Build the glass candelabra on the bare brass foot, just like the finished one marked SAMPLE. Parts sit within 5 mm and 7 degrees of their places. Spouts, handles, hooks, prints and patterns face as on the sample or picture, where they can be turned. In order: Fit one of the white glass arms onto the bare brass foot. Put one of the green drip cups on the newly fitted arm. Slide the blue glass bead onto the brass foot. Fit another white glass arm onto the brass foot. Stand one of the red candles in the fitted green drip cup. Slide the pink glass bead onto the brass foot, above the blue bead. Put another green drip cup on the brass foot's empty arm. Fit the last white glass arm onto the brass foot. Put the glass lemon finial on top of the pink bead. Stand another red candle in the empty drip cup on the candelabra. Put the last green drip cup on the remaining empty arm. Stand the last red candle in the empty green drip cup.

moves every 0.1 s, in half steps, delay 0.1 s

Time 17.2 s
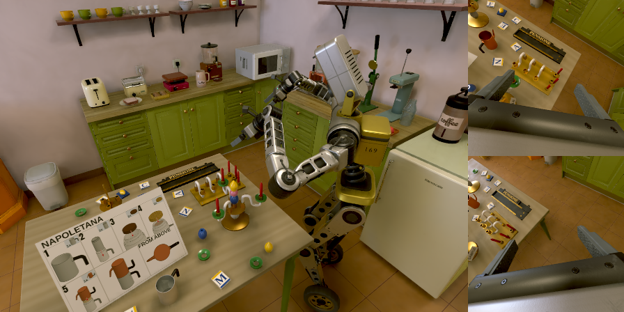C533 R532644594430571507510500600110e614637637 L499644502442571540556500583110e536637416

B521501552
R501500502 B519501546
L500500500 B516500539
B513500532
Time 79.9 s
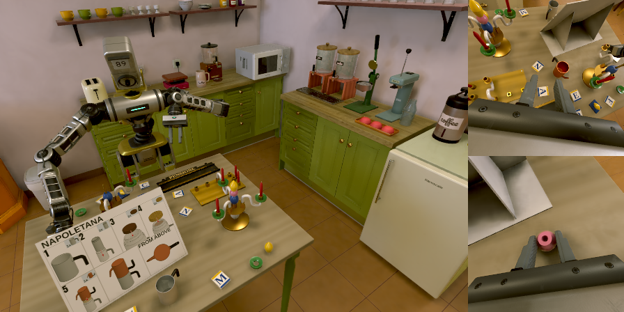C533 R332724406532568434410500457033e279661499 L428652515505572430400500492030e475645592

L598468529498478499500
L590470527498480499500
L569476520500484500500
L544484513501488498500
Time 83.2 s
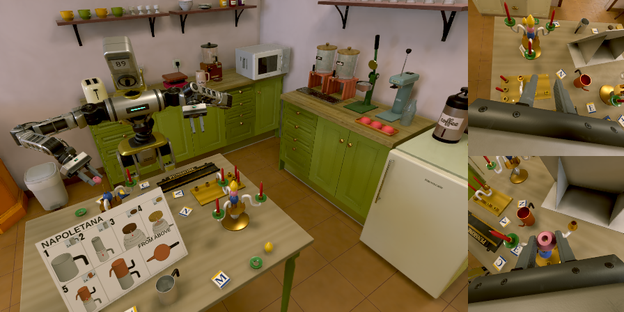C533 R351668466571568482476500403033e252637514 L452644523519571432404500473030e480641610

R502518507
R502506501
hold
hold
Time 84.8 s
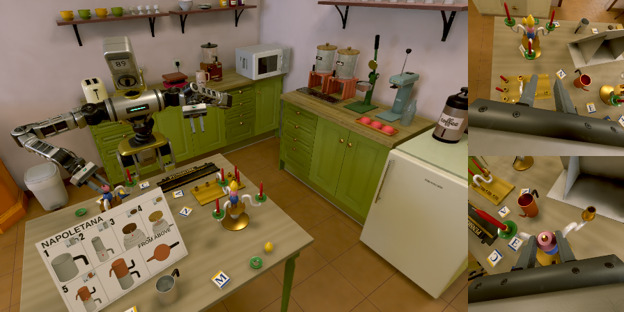C533 R352684470572568486480500402033e252639515 L452644523519571432404500473030e480641610

R500508500
hold
hold
R500500500500500500500
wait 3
R500500500500500500523
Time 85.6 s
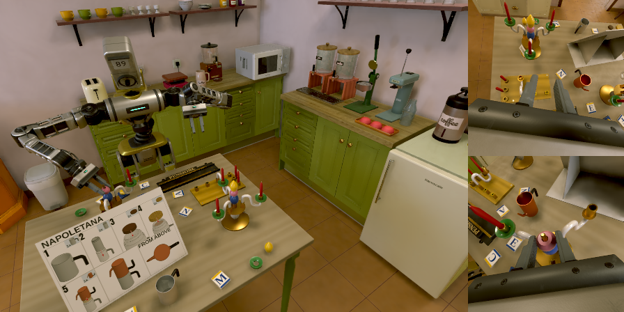C533 R352686470572568485480500402033e252640515 L452644523519571432404500473030e479641610

hold
hold
hold
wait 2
R489490501
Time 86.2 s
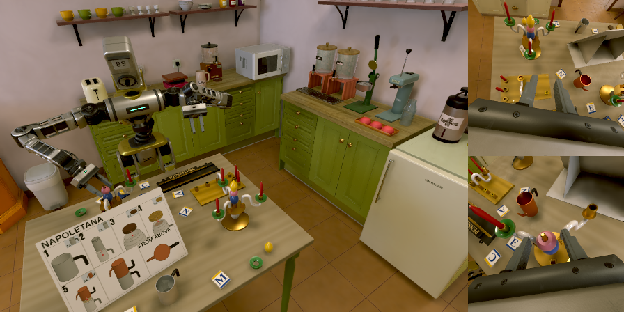C533 R352686470572568485480500402056e252640515 L452644523519571432404500473030e480641610

R476474505
R460450509499502502500
R455432512499506502500
R478426512502514501500
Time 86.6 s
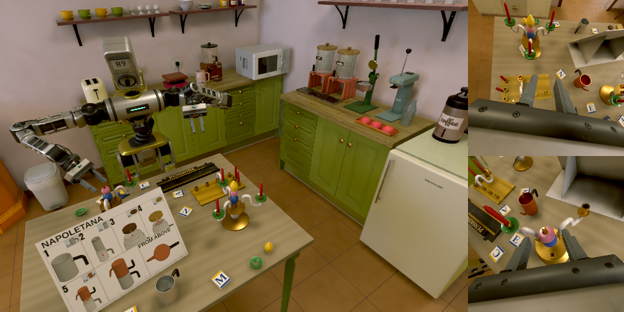C533 R346678471571568484478500402056e248636519 L452644522519571432404500473030e480641610

R512426510502524501500
R540432506501532502500
R557436504501536502500
R562438504501538502500
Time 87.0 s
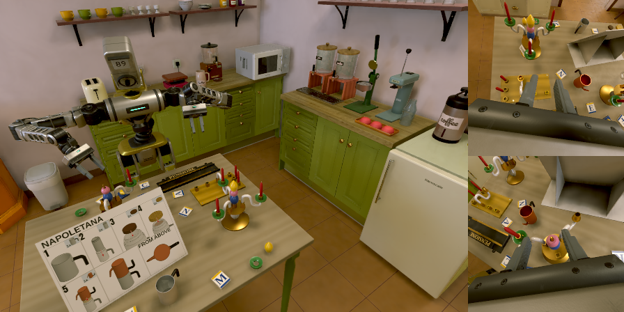C533 R350662473566569471460500408056e247634520 L452644523519571432404500473030e480641610

R562438504501538502500
R558440502502538501500
R553444503502534501500e596490428
R541458504502526501500
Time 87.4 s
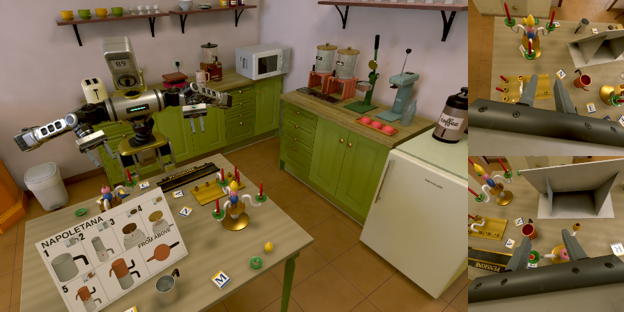C533 R363649474555571455437500423056e264639503 L452644522519571432404500473030e480641609

R527472502500518500500
R512488501500510500500
hold
hold
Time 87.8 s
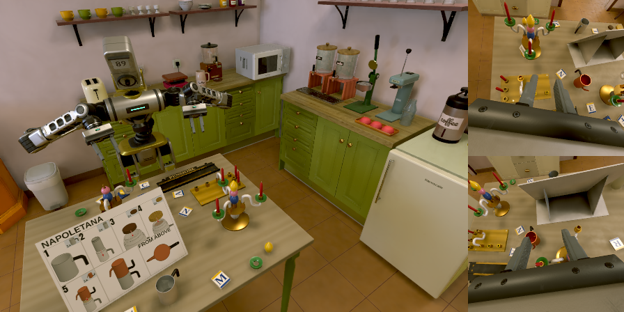C533 R368644474549571449428500431056e276636495 L452644523519571432404500473030e479641610

hold
R500500500 B497500505
B493500513
B488500522
B483500530
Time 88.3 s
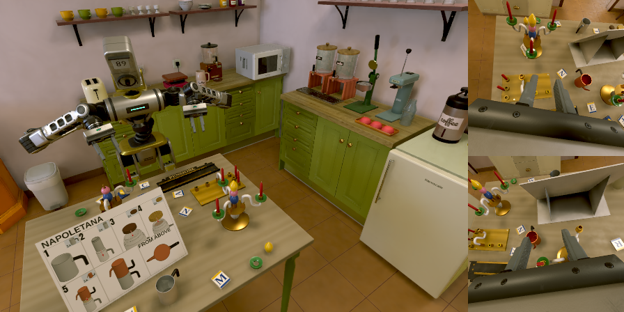C533 R369644475550571450429500429056e277636495 L453644525520571433404500471030e479641613

L499500502 B478499539
B474499547
R501500503 B470498554
L501500503 B467498560
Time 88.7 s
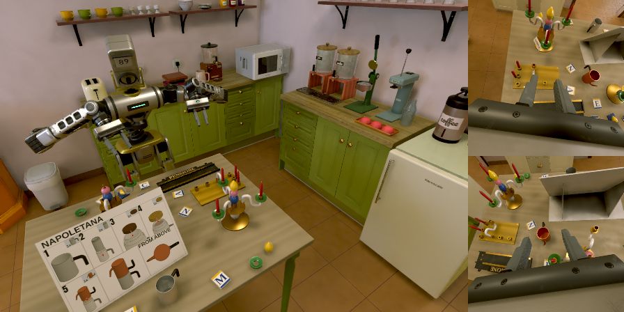C533 R378644486555571456438500422056e285636495 L456644545528571435408500461030e472641635

B463498566
R500498500500498500500 B461498571
B459497575
R500500500500500500500 B457496578
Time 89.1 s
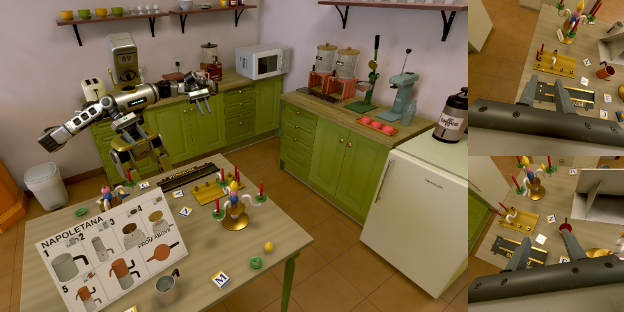C533 R392644507563571468455500411056e298636497 L456644580540571442418500443030e453641671

B456496580
L499498501 B455497581
B455497581
B456497580
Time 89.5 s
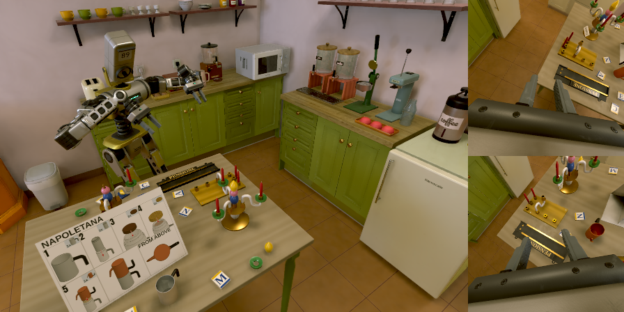C533 R401644531568571482475500403056e313636502 L448644616551571452431500427030e421641709

B458497578
B459497574
B461497570
B464498566
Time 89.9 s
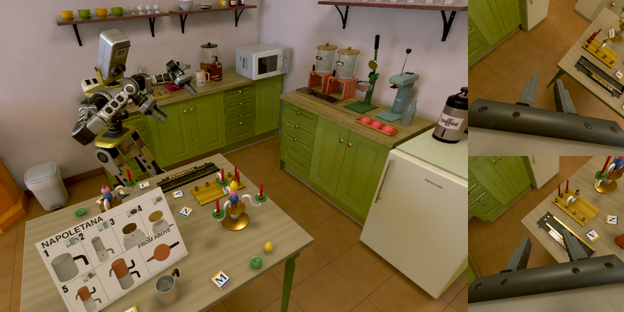C533 R405644564570571501502500400056e326636511 L427644658562571467453500412030e382641738

R499500498 B467498560
B471499553
L501500497 B475499545
B479499538
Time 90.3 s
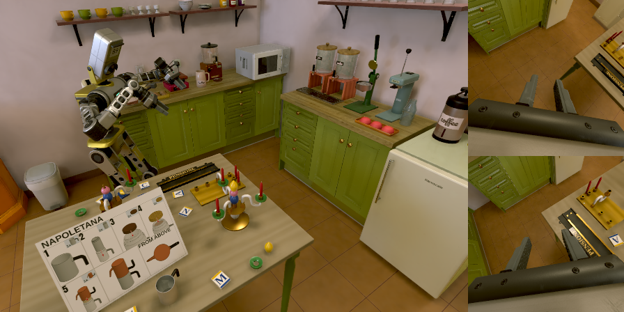C533 R402644586569571514520500402056e335636520 L406644683567571479470500404030e348641753

R501500498 B484499530
B489500521
L502502498 B494500511
R502502498 L504502497
